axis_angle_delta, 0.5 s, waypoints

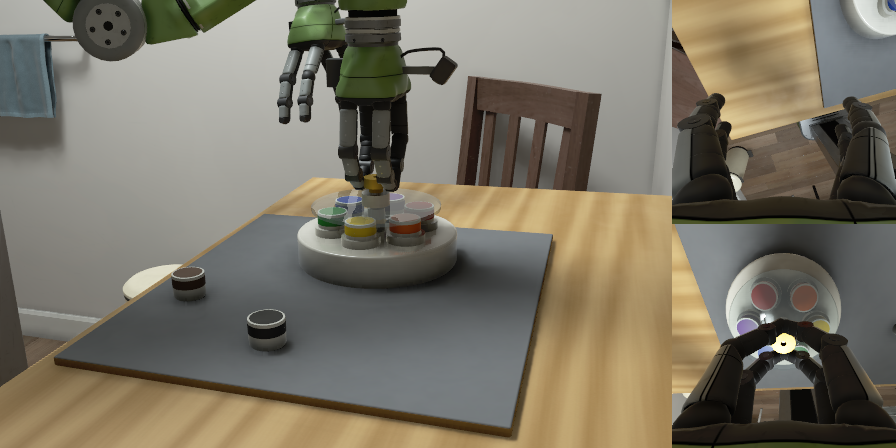R 541 78 105, 0 0 -100, -3 -100 0, 0, tips 19 -3 145, 18 3 144, -18 3 145, -18 -3 145. L 396 319 142, 11 -12 -99, -28 -96 9, 126, tips 18 74 147, 18 -74 147, -18 -74 147, -18 74 147. Base. Camera 771 -701 311, -32 90 -30, 94 33 -3

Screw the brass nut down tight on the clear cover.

right position: 0.0 0.1 0.1; rotation: 0.00 -0.02 1.00 18.6; gripper: 1.3; thumb: -0.1 -1.2 0.1; index: 0.0 1.1 0.2; middle: 0.0 1.3 0.2; ring: 0.0 -1.2 0.2
left position: 0.0 0.0 0.0; rotation: 0.94 -0.33 0.03 0.1
base: 0.0 0.0 0.0
